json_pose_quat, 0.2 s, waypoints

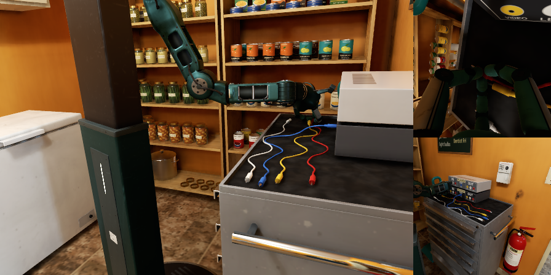R 508 -334 976, 66 0 -76, -76 0 -66, 6, tips 0 -8 148, 12 7 149, -11 7 149. Base. Camera -536 -844 1272, 66 69 -30, 71 -70 -5
{"arm": {"position": [0.508, -0.334, 0.976], "rotation": [0.247, -0.663, 0.662, -0.247], "gripper": 0.006, "thumb": [0.000, -0.008, 0.148], "index": [0.012, 0.007, 0.149], "middle": [-0.011, 0.007, 0.149]}, "base": [0.000, 0.000, 0.000]}

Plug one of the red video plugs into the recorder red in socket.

{"arm": {"position": [0.508, -0.334, 0.977], "rotation": [0.247, -0.662, 0.662, -0.248], "gripper": 0.000, "thumb": [0.000, -0.007, 0.147], "index": [0.003, 0.001, 0.144], "middle": [-0.002, 0.002, 0.144]}}
